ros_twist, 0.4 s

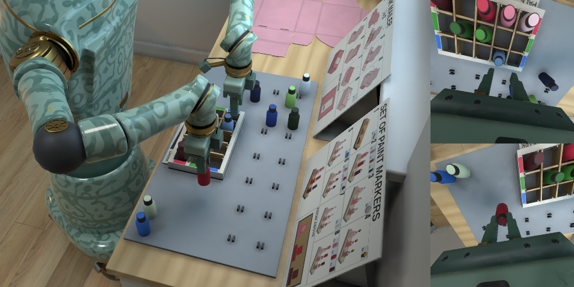R 488 -254 141, 1 0 -100, 0 100 0, 20. L 507 -12 114, 0 -1 -100, 0 100 -1, 36. Base. Camera 718 -927 983, -19 65 -74, 96 28 -1

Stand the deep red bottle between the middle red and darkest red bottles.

right_twist: {linear: {x: -0.102, y: 0.161, z: 0.058}, angular: {x: 0.00, y: 0.00, z: 0.00}}
right_gripper: {position: 0.016}
left_twist: {linear: {x: 0.122, y: 0.085, z: 0.003}, angular: {x: 0.00, y: 0.00, z: 0.00}}
left_gripper: {position: 0.036}
cmd_vel: {linear: {x: 0.000, y: 0.000}, angular: {z: 0.000}}
